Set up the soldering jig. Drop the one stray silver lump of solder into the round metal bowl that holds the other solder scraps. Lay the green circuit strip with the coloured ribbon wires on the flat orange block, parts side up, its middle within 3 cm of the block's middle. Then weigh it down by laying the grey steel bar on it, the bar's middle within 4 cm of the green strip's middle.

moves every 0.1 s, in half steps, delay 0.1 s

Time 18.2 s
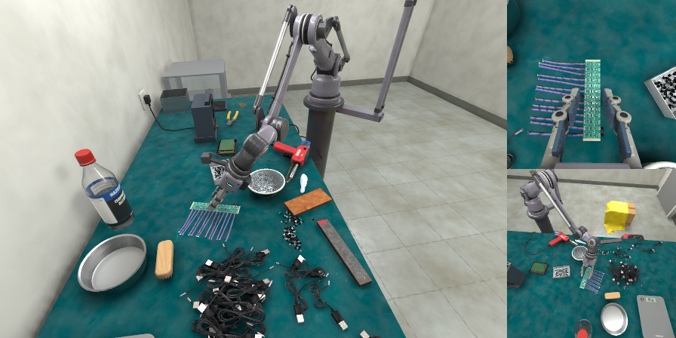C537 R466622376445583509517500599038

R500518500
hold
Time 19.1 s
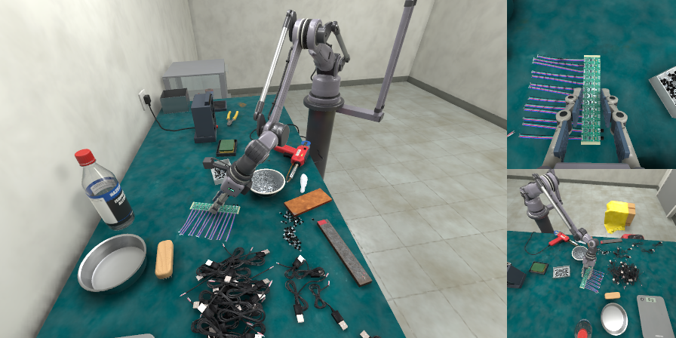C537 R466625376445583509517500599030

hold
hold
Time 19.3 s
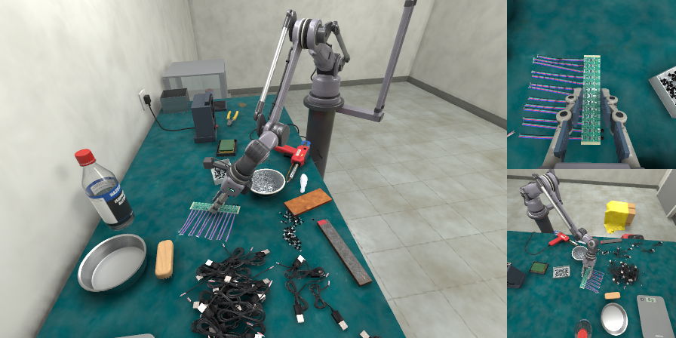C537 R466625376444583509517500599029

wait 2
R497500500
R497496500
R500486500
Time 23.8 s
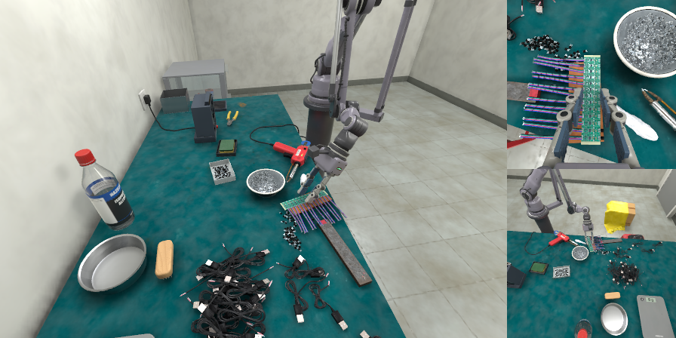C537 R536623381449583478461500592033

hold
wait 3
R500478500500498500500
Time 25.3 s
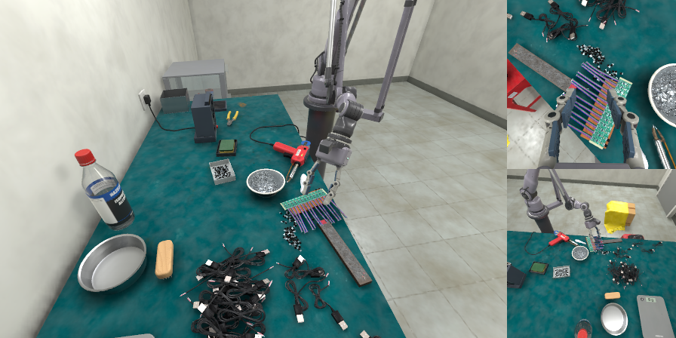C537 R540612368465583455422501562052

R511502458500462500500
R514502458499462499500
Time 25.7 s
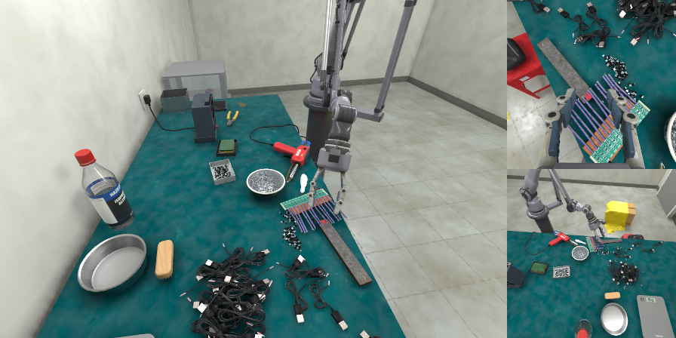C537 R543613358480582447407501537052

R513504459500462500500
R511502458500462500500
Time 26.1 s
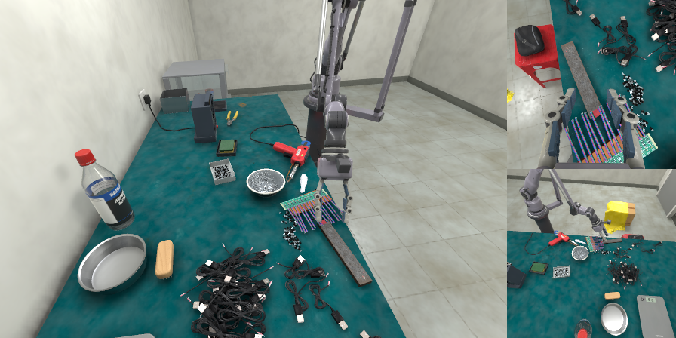C537 R546613349496582443400501509052

R513502459499462501500
R513502459499462501500
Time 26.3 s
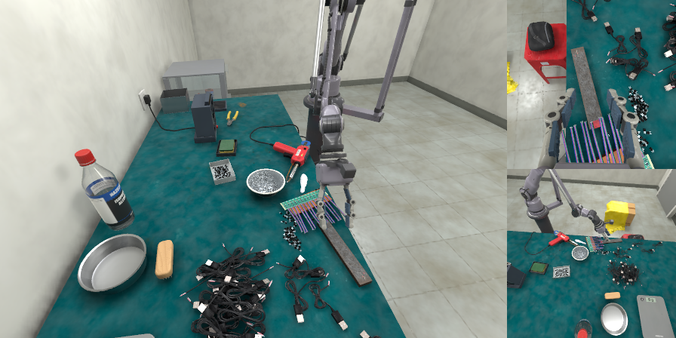C537 R547613344505581442400501493052

R511502460500464500500
R507502476500478500500
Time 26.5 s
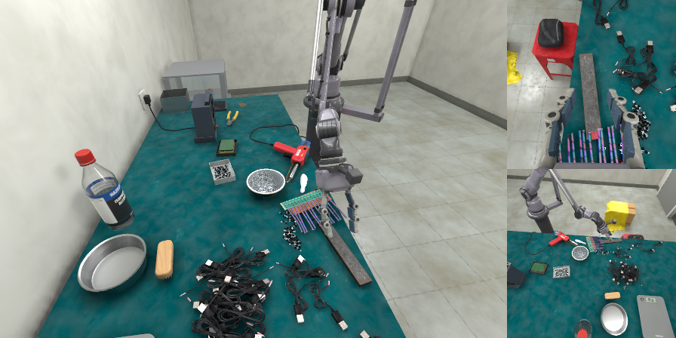C537 R549614338514581443403500476052

R503502492
hold
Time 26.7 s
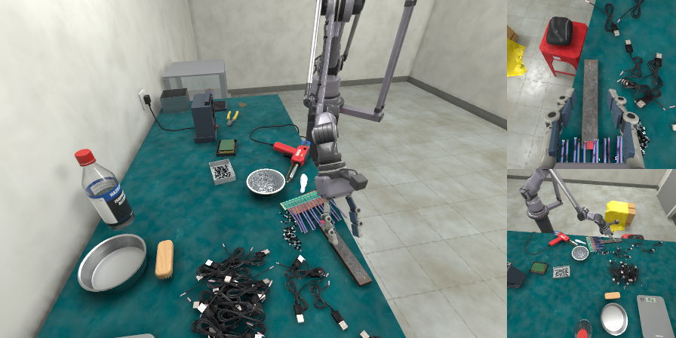C537 R550614336518581444405500470052

hold
hold
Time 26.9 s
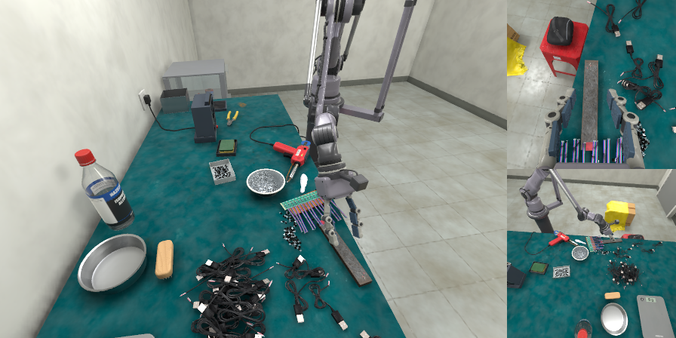C537 R550614336518581444405500470052

R500504500
R501526499
R504548496500502500500
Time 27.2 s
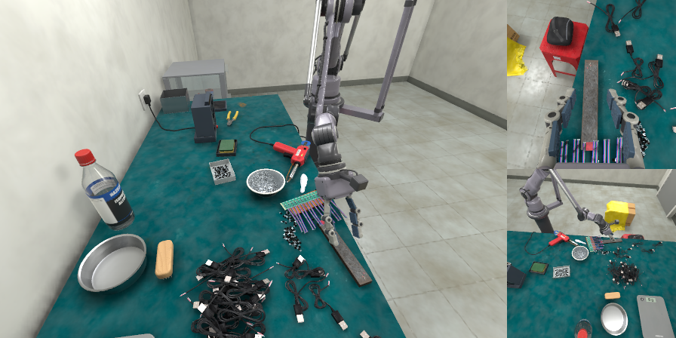C537 R550614336518581444405500470052

R504550496
R501540499
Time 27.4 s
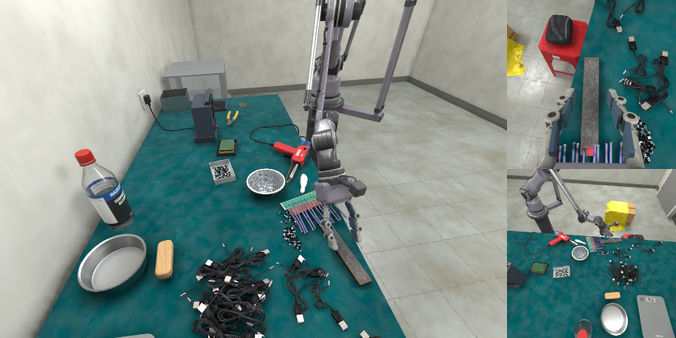C537 R550619336518581444405500470052

R500522500
hold
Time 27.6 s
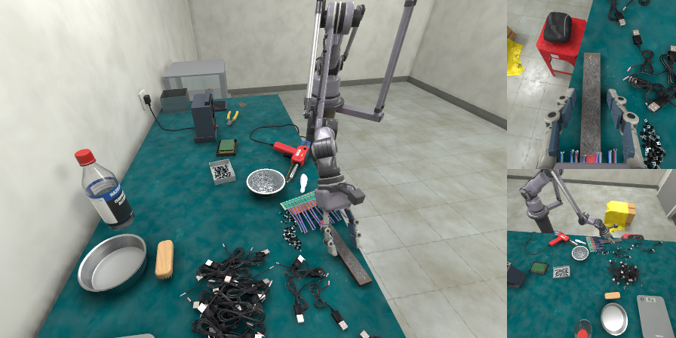C537 R550624336518581444404500470052

hold
R500498500500500500460
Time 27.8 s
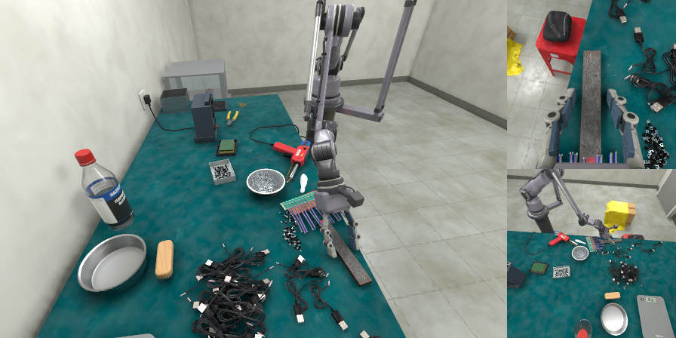C537 R550625336518581444404500470052

R500500500500500500460
R500500500500500500460
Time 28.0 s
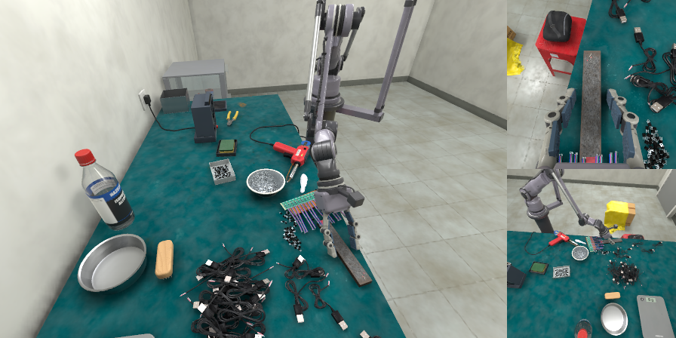C537 R550625336518581444404500470050

R500500500500500500468
hold
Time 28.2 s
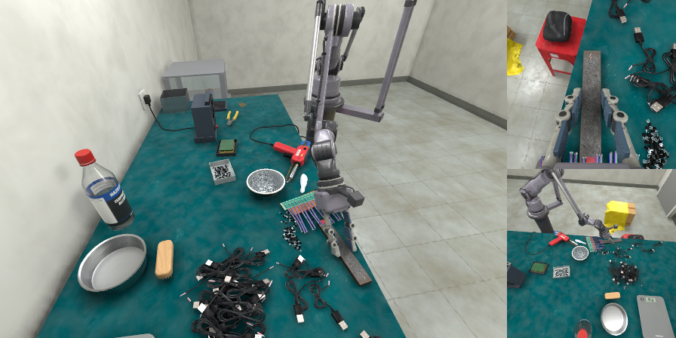C537 R550625336518581444404500470031

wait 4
R503492489
R506482477
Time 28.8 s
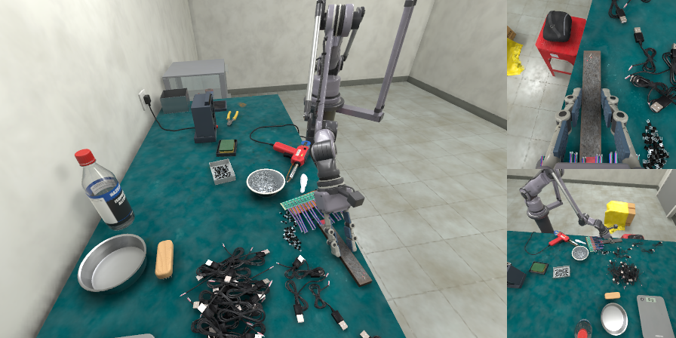C537 R550625335518581444404500470031

R507460479
R504444490
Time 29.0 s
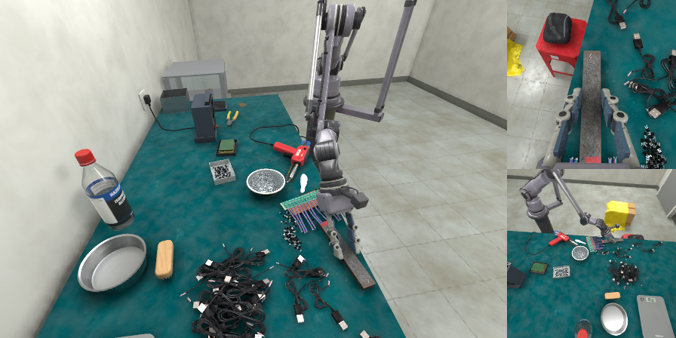C537 R551622333518581444405500470031

R500460497
R500484500
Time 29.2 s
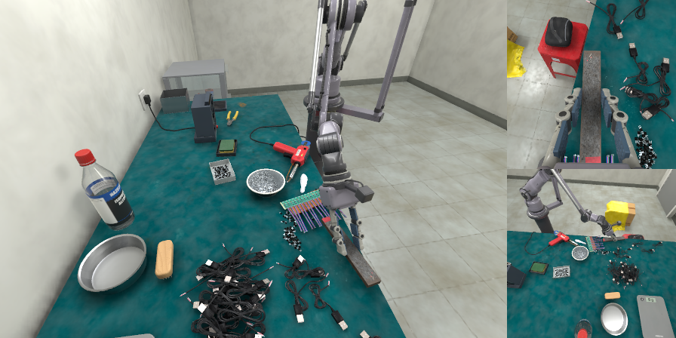C537 R551616332517581444404500470031

hold
hold
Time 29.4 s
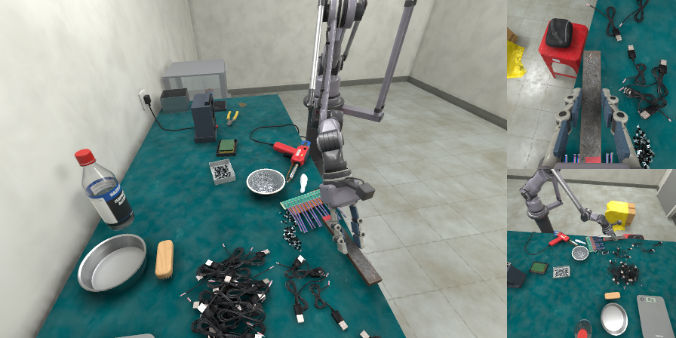C537 R552616332518581444404500470031

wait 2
R493496518500516500500
R487494538500534500500
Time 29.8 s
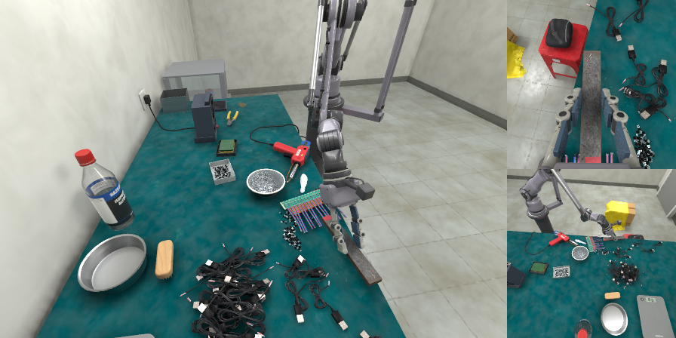C537 R552616332518581444404500470031

R488494547500538500500
R489494545500538500500
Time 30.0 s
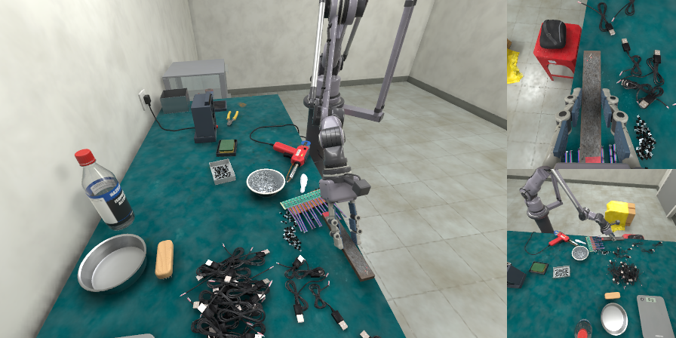C537 R550616336510581442401500483031

R489494545500538500500
R488494547500538500500
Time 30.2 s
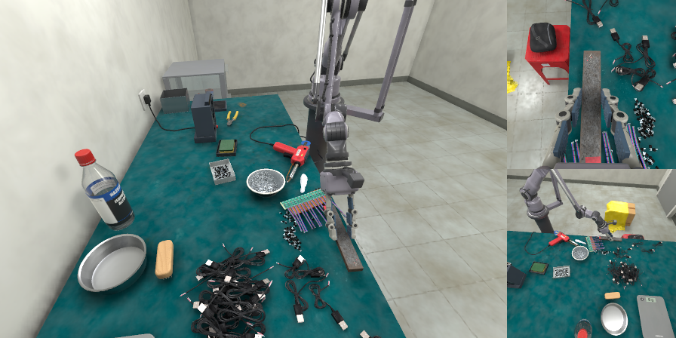C537 R548615342499581441400500501031

R486494545500538500500
R487494544500538500500
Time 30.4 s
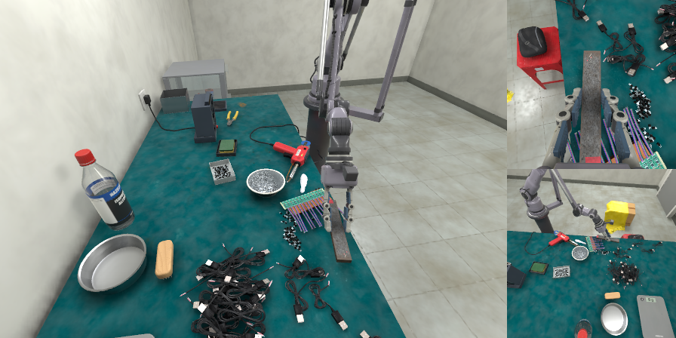C537 R547615346493581441401500512031

R487496544500538500500
R487498544500538500500
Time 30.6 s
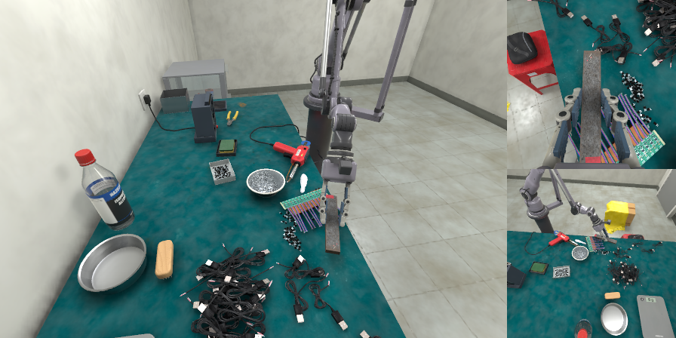C537 R546614351484581443404500527031

R486498545501538499500
R486500545501538499500
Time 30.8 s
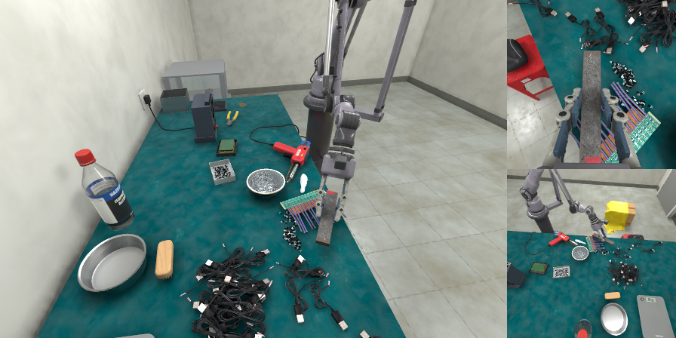C537 R544614355476581446409500540031

R487500544500538500500
R487500544500538500500
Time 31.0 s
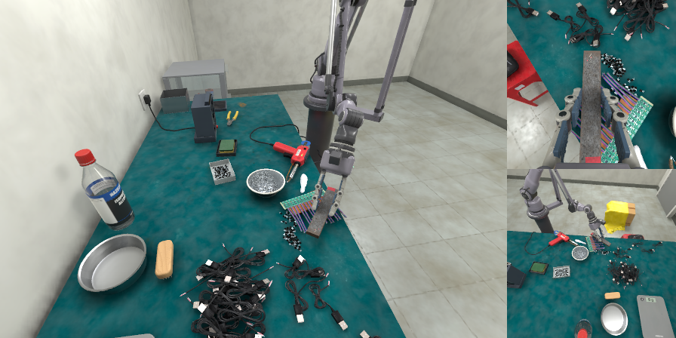C537 R543615360469581450415500553031

R487502544500538500500
R487504544500538500500
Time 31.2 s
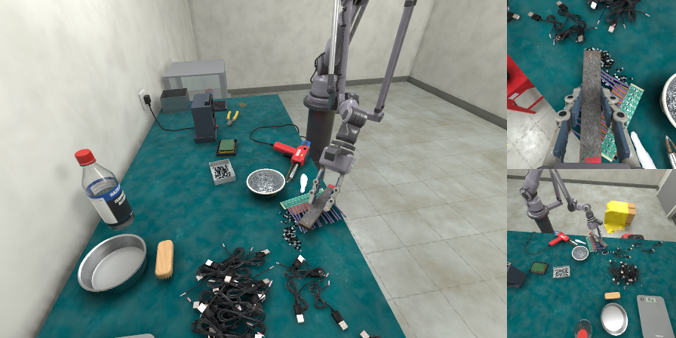C537 R541615365462581456424500565031

R489504542500538500500
R487502544500538500500
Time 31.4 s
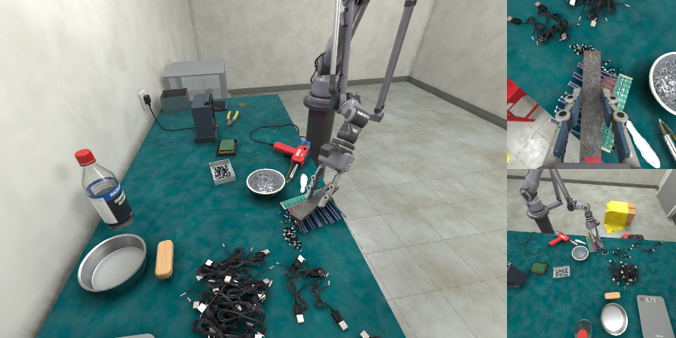C537 R540616370456581462435500576031

R487502544500538500500
R487502541500536500500
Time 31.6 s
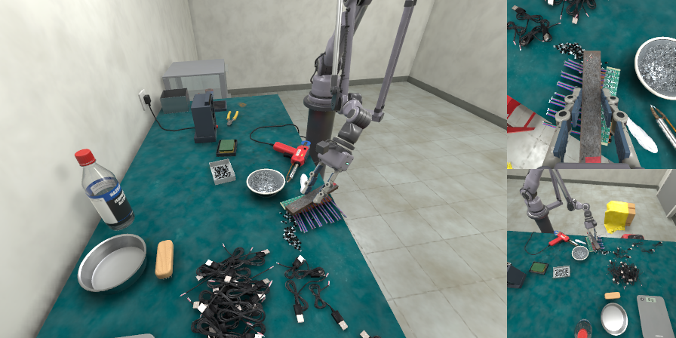C537 R538616375450581469446500584031

R493500524500522500500
hold
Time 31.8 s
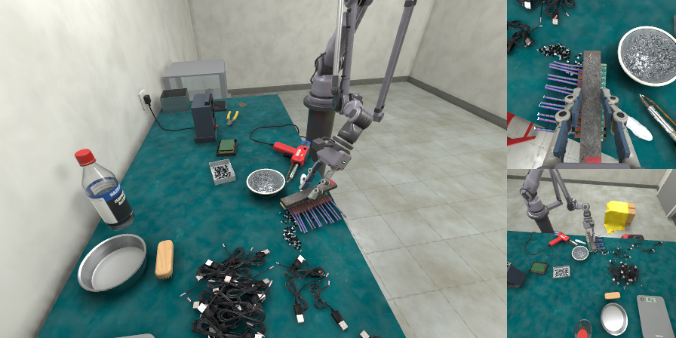C537 R537617379446581476459500591031

hold
hold
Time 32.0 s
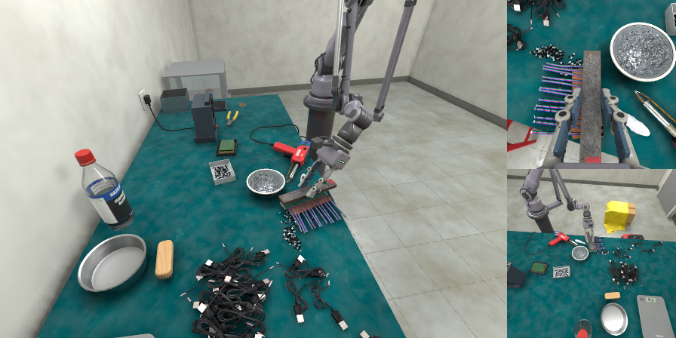C537 R537617380446581478462500592031

R500498500
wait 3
R501500501
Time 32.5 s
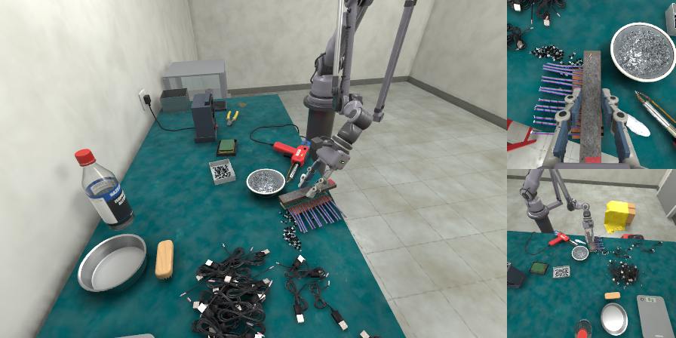C537 R537617380446581477462500592031

R501512501
R501522499
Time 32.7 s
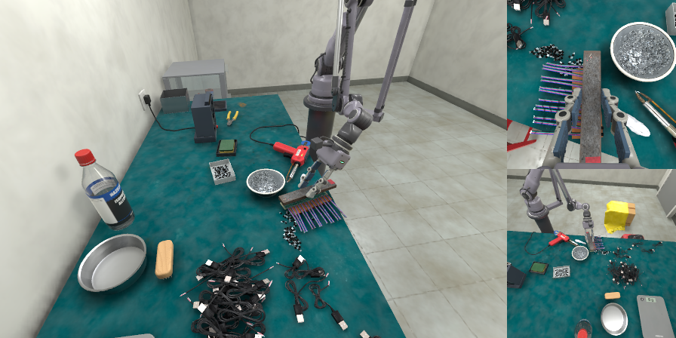C537 R537617381446581477462500592031

R501522499
R500518500500500500515
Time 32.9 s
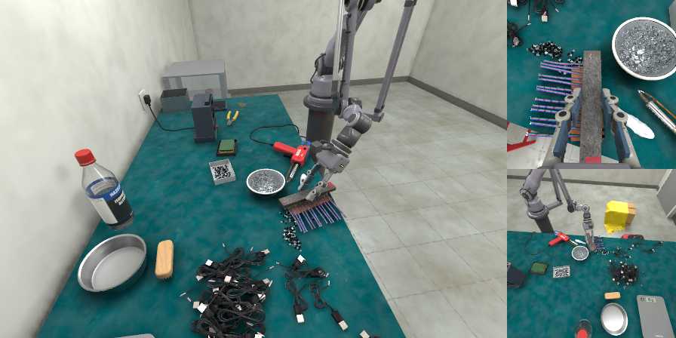C537 R537621380446581477462500592031

R500510500
hold
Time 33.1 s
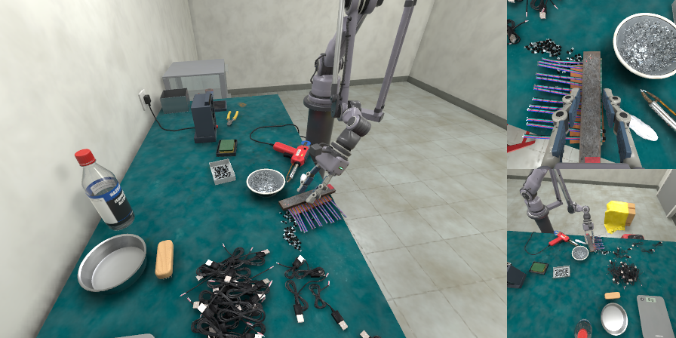C537 R537622380446581477462500592044

hold
hold
hold
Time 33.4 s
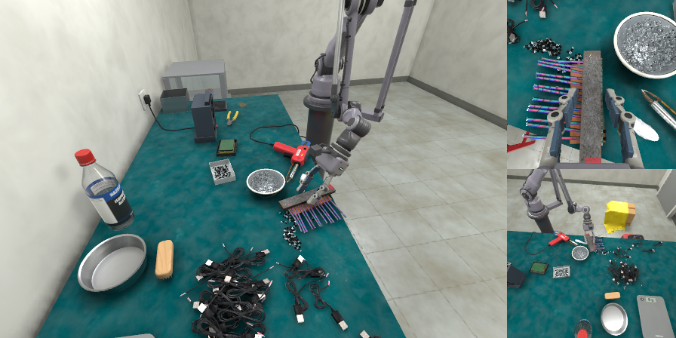C537 R537622380446581477462500592046

R501474501
R504444501500500500540
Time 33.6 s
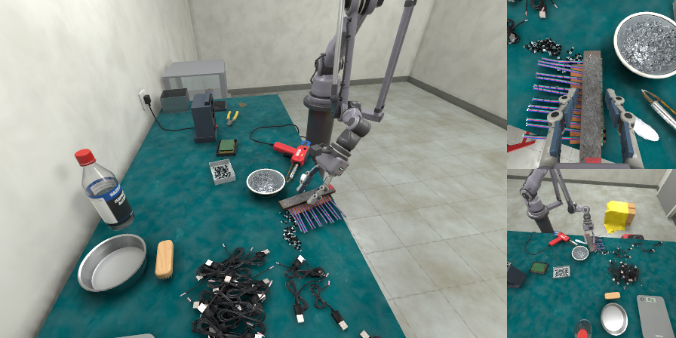C537 R537622380446581477462500592046

R514422506500500500540
R521410510500500500540
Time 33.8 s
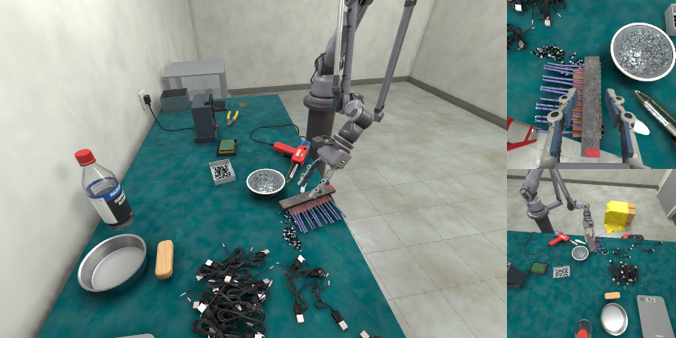C537 R538612381446581478462500592059

R527408513500500500540
R528418511500500500524
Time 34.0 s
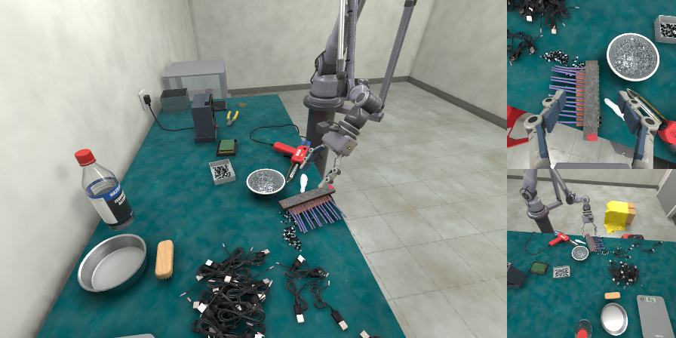C537 R540604382446581478462500592091

R518452507
R506486503
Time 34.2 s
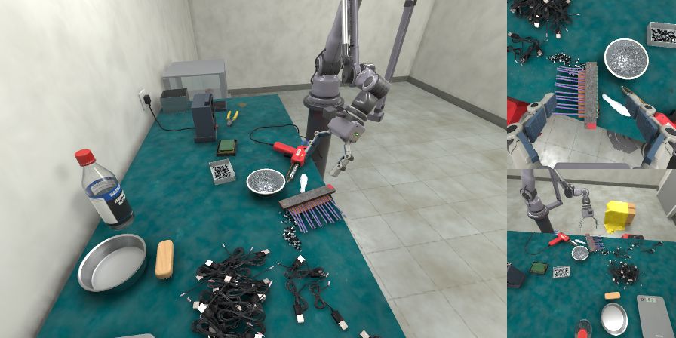C537 R543595383446581478462500592106

R500498500
R500500500
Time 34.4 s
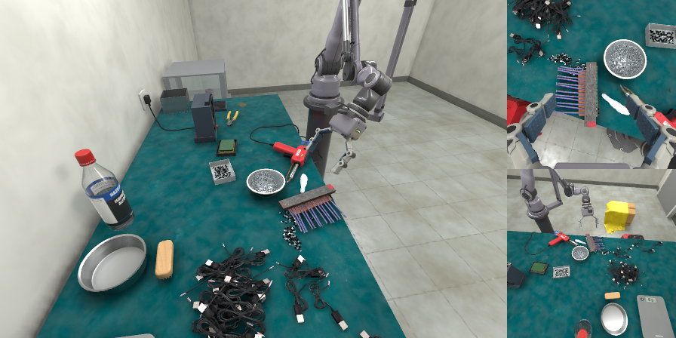C537 R543595383446581478462500592106

hold
hold
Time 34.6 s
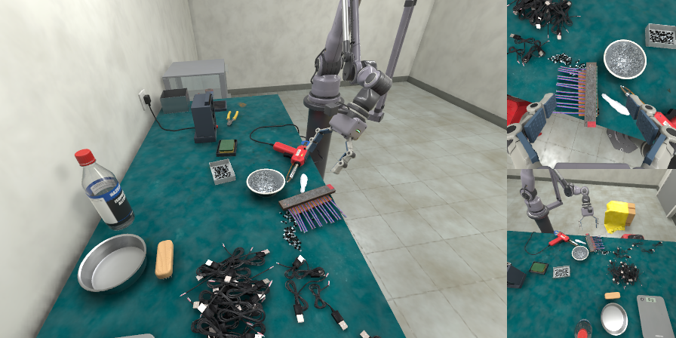C537 R543595383446581478462500592106

hold
hold
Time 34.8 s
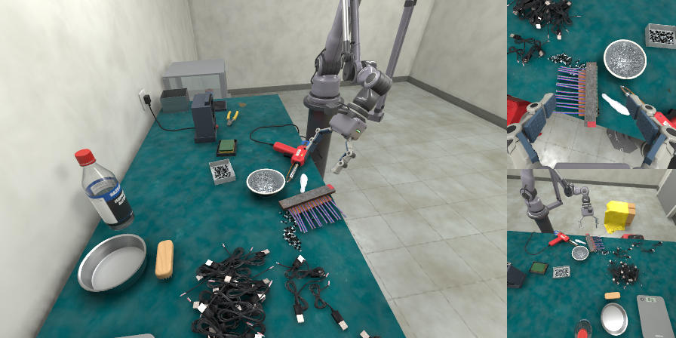C537 R543595383446581478462500592106

hold
hold
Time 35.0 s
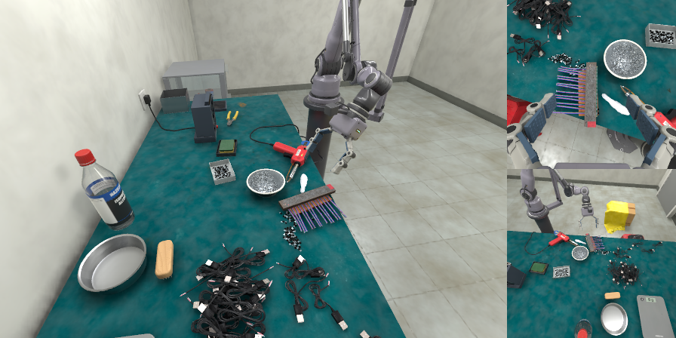C537 R543595383446581478462500592106

hold
hold
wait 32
done
